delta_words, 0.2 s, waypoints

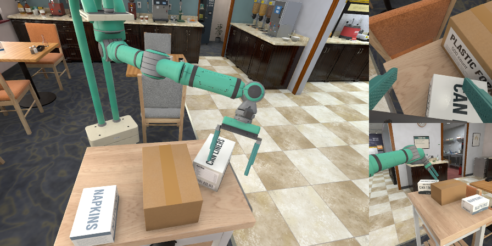R 195 517 466, -25 82 -51, -90 0 43, 128. Camera 1546, 4 59 81, 100 -7 0

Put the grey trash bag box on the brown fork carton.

R left 2 up 8 away 5 tipaway 1
